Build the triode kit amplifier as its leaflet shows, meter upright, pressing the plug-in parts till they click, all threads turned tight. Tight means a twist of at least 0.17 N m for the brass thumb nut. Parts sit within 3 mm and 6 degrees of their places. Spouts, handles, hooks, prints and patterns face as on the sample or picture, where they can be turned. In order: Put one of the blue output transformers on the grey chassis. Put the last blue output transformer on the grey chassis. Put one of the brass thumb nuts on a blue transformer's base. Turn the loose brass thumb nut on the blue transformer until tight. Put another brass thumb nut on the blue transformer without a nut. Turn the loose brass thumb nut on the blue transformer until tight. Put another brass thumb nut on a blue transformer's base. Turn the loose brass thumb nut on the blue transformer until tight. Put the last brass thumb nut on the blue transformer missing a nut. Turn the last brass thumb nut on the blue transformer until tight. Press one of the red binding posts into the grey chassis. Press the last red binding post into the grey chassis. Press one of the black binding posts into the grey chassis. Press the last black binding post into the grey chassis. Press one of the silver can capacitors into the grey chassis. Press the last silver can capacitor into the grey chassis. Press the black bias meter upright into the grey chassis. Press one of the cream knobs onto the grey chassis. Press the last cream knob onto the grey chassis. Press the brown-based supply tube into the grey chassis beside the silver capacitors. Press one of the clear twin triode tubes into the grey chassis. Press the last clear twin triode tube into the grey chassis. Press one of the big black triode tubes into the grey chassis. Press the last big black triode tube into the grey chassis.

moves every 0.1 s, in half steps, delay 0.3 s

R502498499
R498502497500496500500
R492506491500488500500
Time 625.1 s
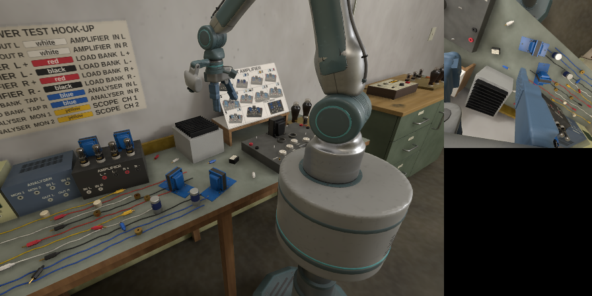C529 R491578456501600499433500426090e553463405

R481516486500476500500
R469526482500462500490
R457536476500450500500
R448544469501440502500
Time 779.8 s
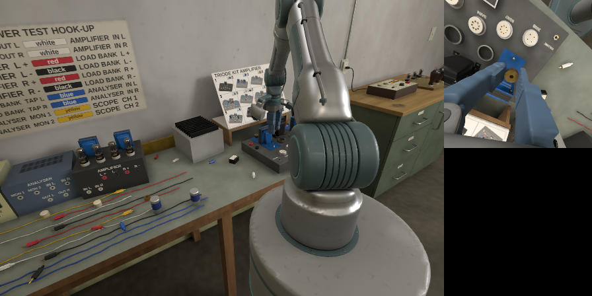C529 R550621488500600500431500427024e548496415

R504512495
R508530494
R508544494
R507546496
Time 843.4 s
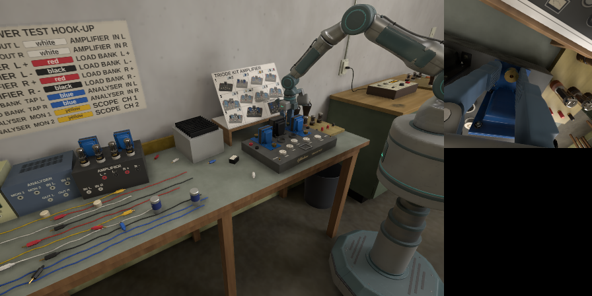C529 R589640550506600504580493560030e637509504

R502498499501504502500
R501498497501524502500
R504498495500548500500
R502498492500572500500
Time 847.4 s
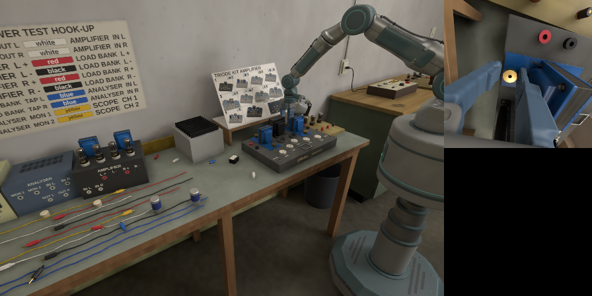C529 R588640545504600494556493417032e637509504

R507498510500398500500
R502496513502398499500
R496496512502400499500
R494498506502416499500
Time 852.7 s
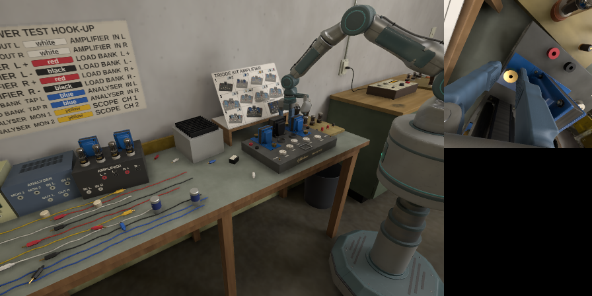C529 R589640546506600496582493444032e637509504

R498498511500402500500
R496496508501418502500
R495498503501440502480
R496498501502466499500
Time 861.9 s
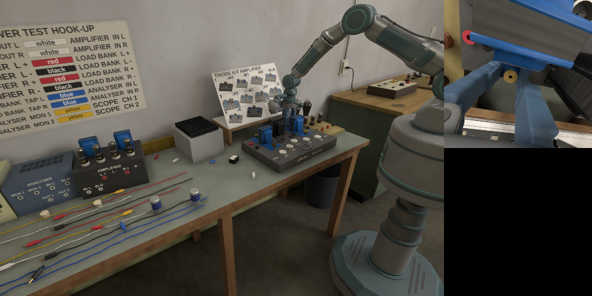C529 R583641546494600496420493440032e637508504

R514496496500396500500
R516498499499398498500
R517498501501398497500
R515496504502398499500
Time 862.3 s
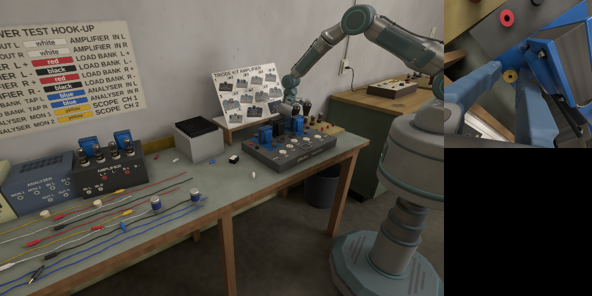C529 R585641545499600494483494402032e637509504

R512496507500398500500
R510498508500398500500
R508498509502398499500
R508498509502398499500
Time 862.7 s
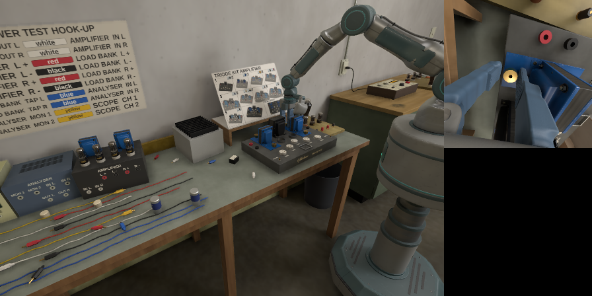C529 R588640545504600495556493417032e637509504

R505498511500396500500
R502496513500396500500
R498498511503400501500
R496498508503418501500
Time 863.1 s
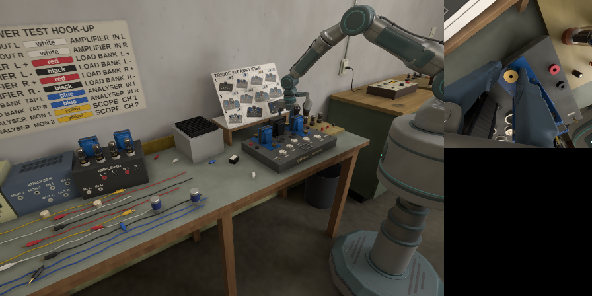C529 R589641547507600498597493479032e637509504

R494498502500440500480
R496498501500468500500
hold
hold
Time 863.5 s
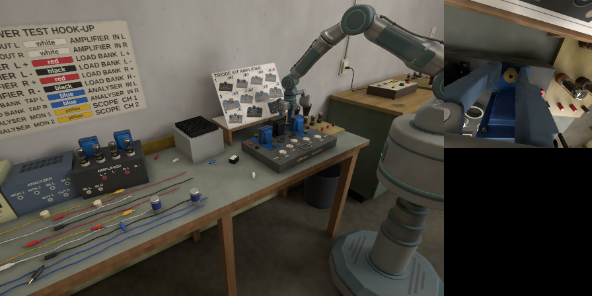C529 R589641550506600503588493548032e637509504

hold
R499498498501500502500
hold
hold
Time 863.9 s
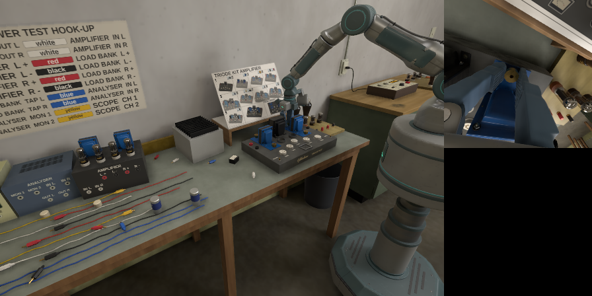C529 R589641550506600504580493560024e636509504

R501498497500524500500
R501498494500550500500
R502498492498576501500
R502498489498594501500
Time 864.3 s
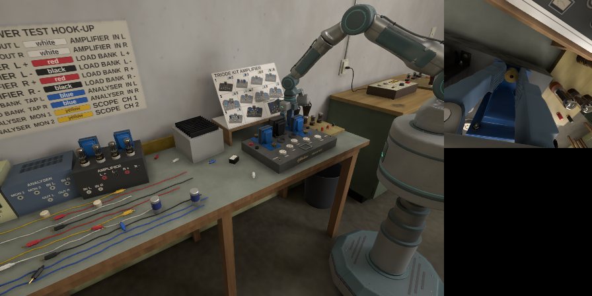C529 R589641550506600504580493559024e636509504

R499498488500604500500
R498498489501606502500
R496498491499606503500
R496498491498606501500
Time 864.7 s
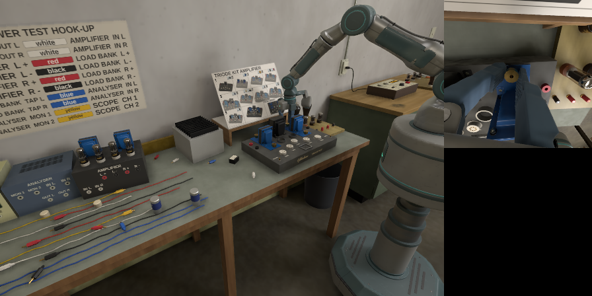C529 R589641549507600501599493515024e636509504

R494498492498606501500
R493498493500606500500
R492498496500606500500
R492498498499604503500
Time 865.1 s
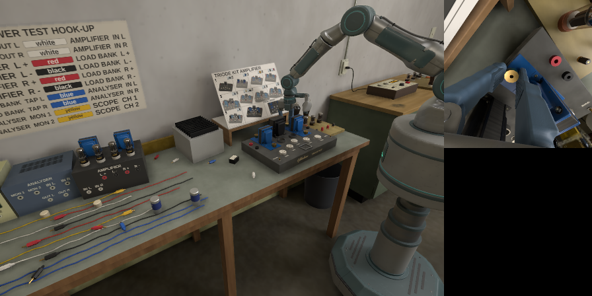C529 R588641546506600496581493442024e636510504

R492498498499604503500
R491498501498606501500
R492498503498606501500
R493498504498604501500
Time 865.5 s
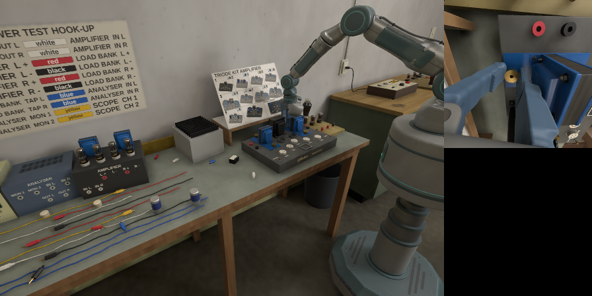C529 R586641545502600493518493402024e637510505

R494498506499604503500
R497498507499602503500
R499498506499584503500
R501498504498562501510
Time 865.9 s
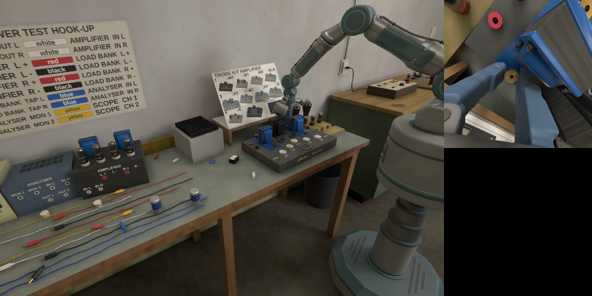C529 R584641546497600494445494417024e637509505

R503498501498536501508
hold
hold
R503498498501496502500
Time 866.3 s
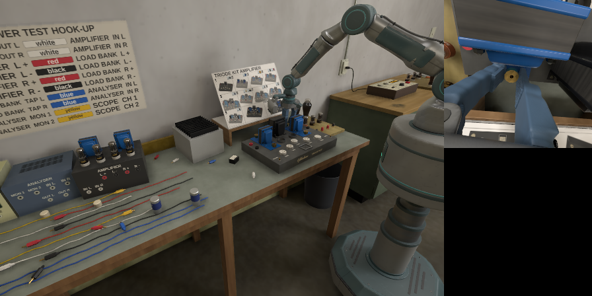C529 R583641547495600498406494467024e637509505

R502496496500478500500
R502496492500454500500
R505498489500428500500
R508498487500408500500
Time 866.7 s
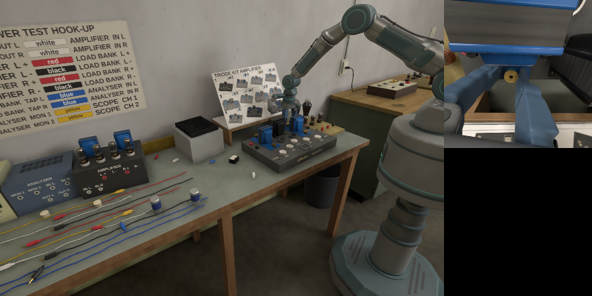C529 R583641547494600498405493468032e637508504

R511498491500398500500
R512498492500396500500
R514498496499398498500
R514498496501398497500
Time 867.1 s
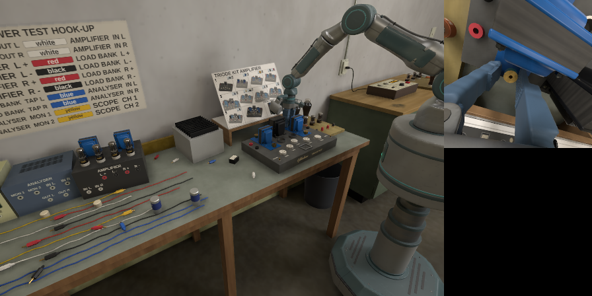C529 R583641545495600495432493427032e637509504

R513498498502398499500
R516498499500398500500
R517496503500398500500
R514496507502396499500
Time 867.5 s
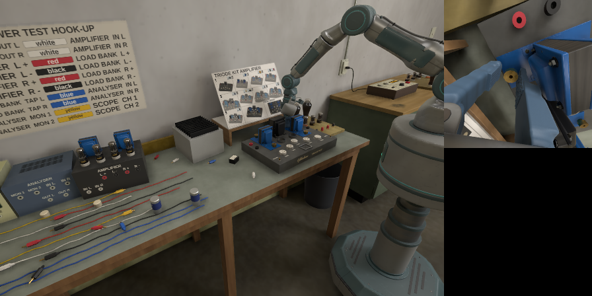C529 R586641545500600493502493400032e637509505

R510498508502396499500
R508498509501398497500
R509498511501398497500
R506498513501396502500
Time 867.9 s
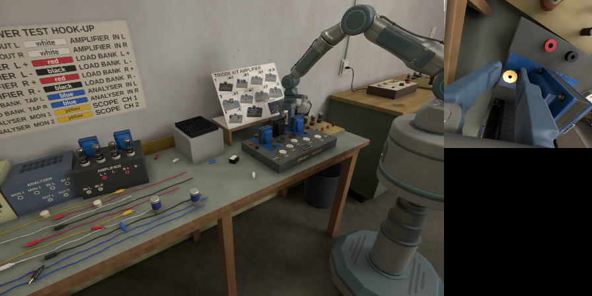C529 R589641546505600495571494430032e637509504

R502496513501396502500
R498498511501400502500
R494498506501418502500
R494498502500440500480
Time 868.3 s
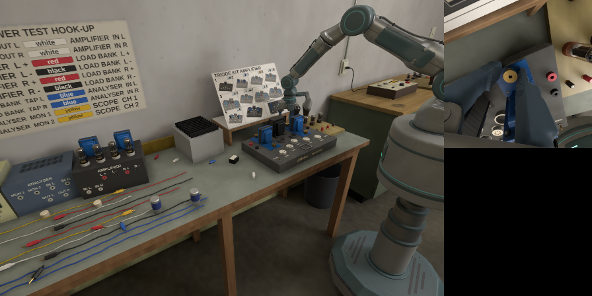C529 R590641549508600500599492507032e637509504

R496498501502466499500
hold
R499498498501500502500
hold
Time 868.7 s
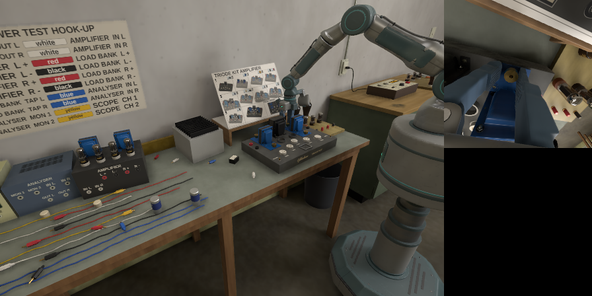C529 R589641550506600504581493558032e636509504

hold
hold
hold
R501496497500504500500
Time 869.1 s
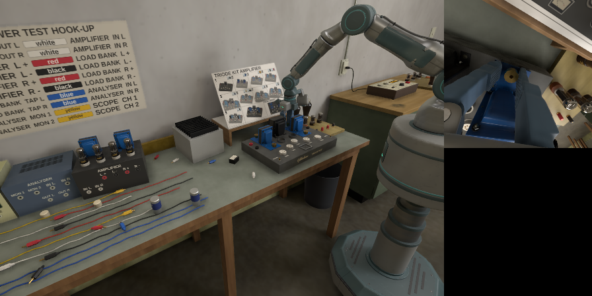C529 R589641550505600504580493560027e636509504

R501496497500524500500
R503496493500546500500
R502496492500572500500
R502496489500594500500
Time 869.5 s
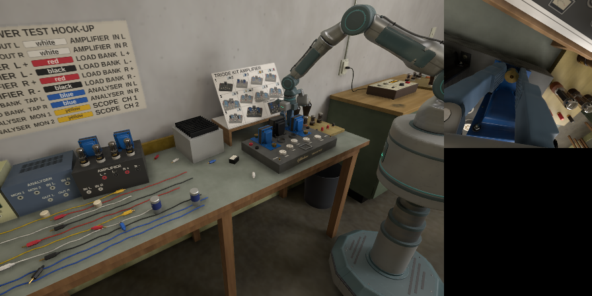C529 R588641550506600504580493559023e636509504

R501496487498604501500
R499498488499604503500
R498498489500604500500
R496498491500604500500
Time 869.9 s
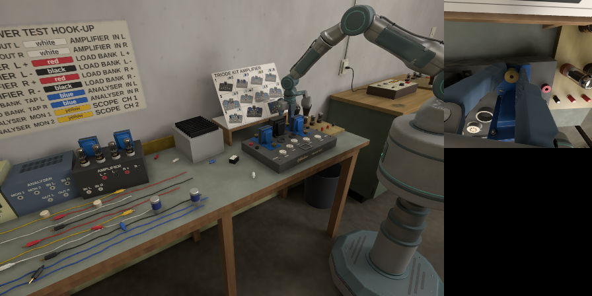C529 R589641549507600501599493514023e636509504

R494498492498602501500
R493496493498602501500
R492496496498602501500
R492496496498602501500
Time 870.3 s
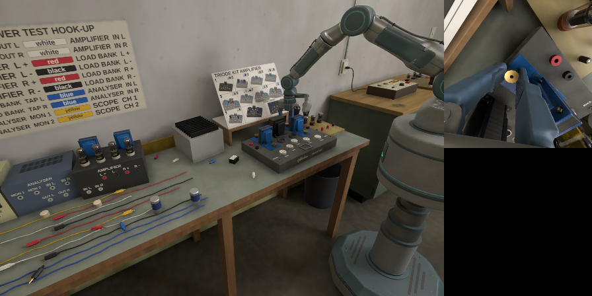C529 R588641546506600497580493441023e636510504

R492496498499602503500
R493496500499604503500
R492496503499604503500
R493496504498602501500
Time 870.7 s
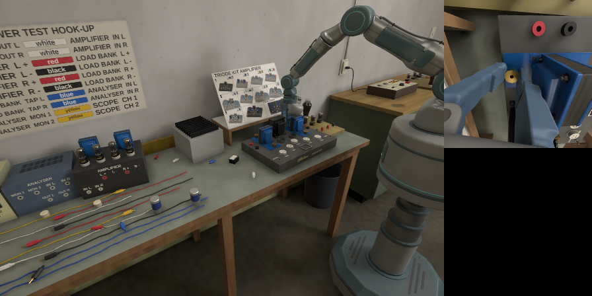C529 R586641545502600494517493402023e637510505

R494496506499602503500
R496496505499600503500
R499496506499582503500
R501496504499560503500
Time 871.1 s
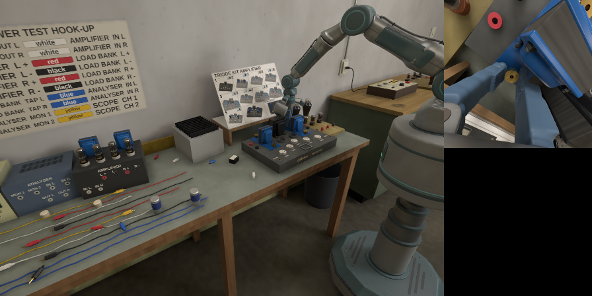C529 R584641546497600495444494417023e637509505

R501496502499534503500
hold
hold
hold
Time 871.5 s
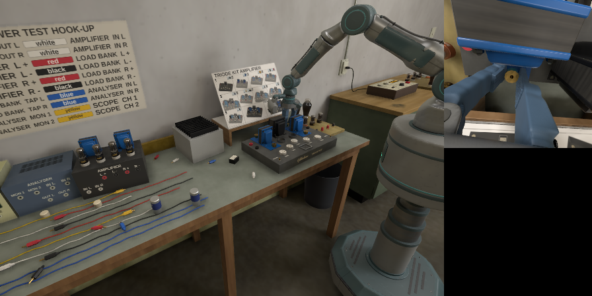C529 R583641547495600498407494464023e637509505

R503496498499500503510
R503496498499500503509
hold
hold
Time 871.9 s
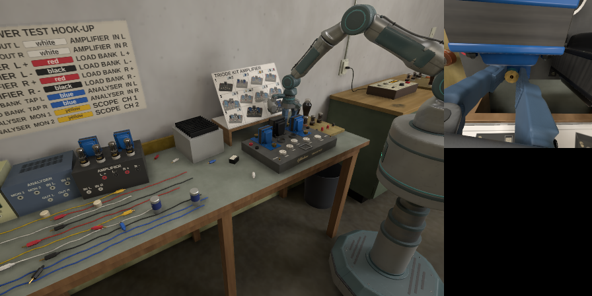C529 R583641547495600498405494469023e637509505

R503498498500486500500
R501498494500464500500
R502498489500438500500
R504498488500416500500
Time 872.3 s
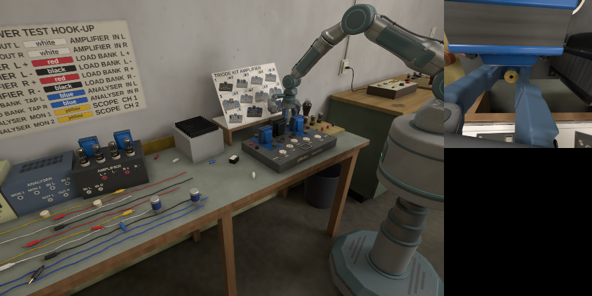C529 R583641547493600498405493469032e638508505

R509498489502402499500
R512498492502398499500
R514496493500396500500
R516496494500398500500
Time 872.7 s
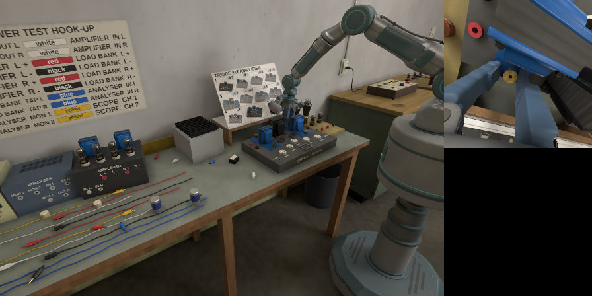C529 R583641546495600495432493427032e637509505

R515498497500398500500
R516498499501398497500
R516498502501398497500
R513498506500396500500
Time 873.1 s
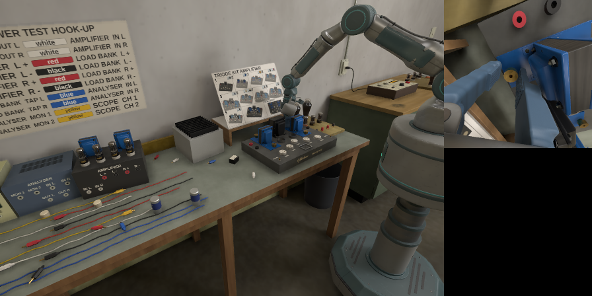C529 R586641545500600493502493400032e637509505

R512498507500396500500
R511498509502398499500
R508498509502398499500
R507498510502398499500
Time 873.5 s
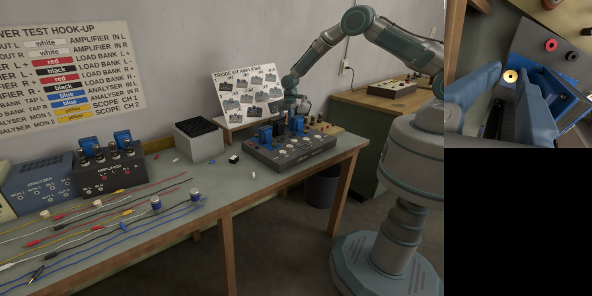C529 R588641546505600495571493430032e637509505

R503496512500398500500
R499496513500398500500
R497498509502408499500
R495498503503428501500
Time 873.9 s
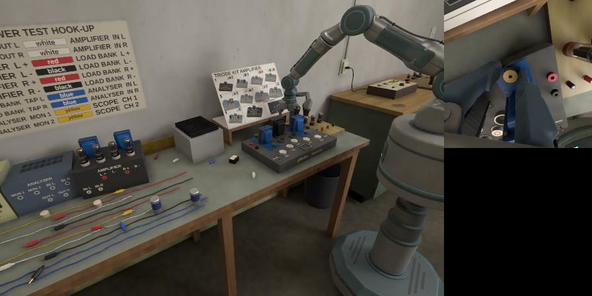C529 R590641548507600500600493498032e637509504

R496498501501454502480
R498496501500480500500
hold
hold
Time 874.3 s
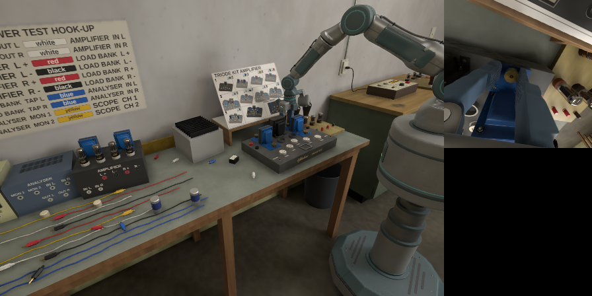C529 R589641550506600504583493556032e636509504

R501496497501512502500
R502496496501532502500
R503496493500558500500
R503496491500582500500
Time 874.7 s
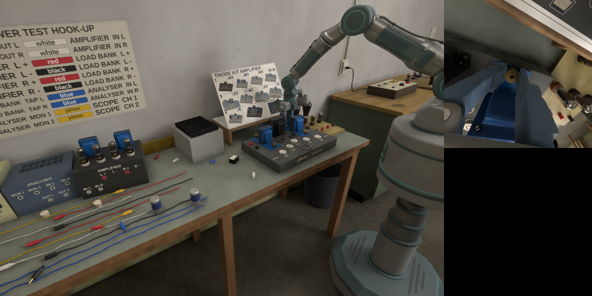C529 R588641550506600504580493559022e636509504

R502498489500594500500
R501498490500598500500
R499498488500600500500
R498498489498600501500
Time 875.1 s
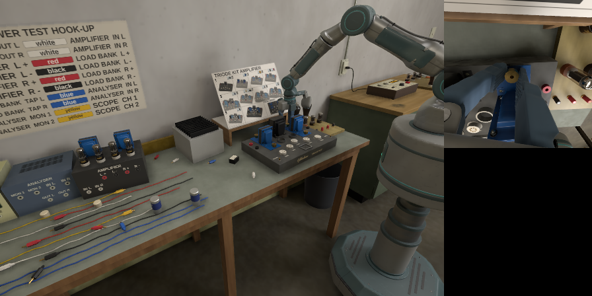C529 R589641549507600501599493515022e636509504

R496498491498600501500
R494498492498600501500
R493498493498600501500
R492498496498598501500
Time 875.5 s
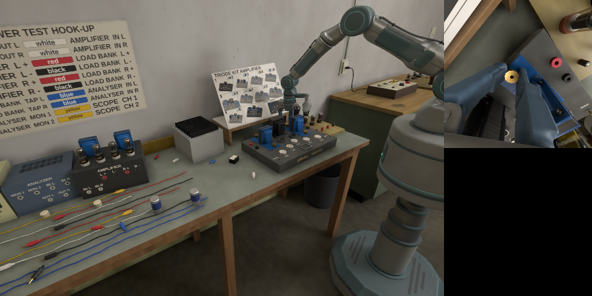C529 R588641547506600496583493445022e636510504

R493498497500588500500
R494498499500570500500
R496498498499554503500
R497498499499544503500
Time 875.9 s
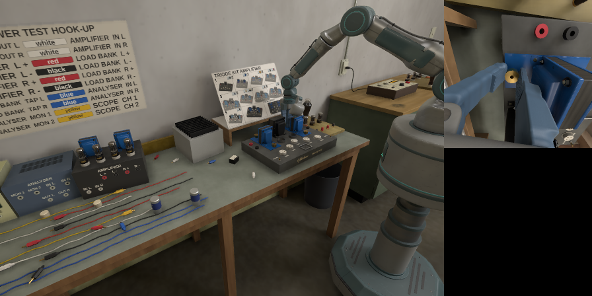C529 R587641545502600493525493403022e637510505

R497496499498538501500
R497498499500536500500
R497498499500538500500
R498496501498538501500
